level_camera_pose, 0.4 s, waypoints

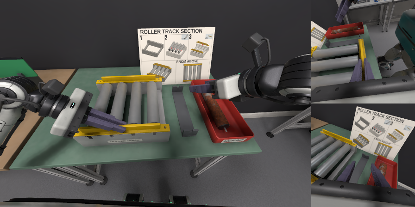R 169 278 331, -29 65 70, 92 0 39, 61. L -116 341 195, 75 66 4, 6 0 -100, 9. Base. Head 2 49. Camera 1254, 0 75 66, 100 0 0
R542570333471565570592500539061 L471585299575566504506500400009 B500500500 E500500

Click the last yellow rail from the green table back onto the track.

L471586299575566504506500400000
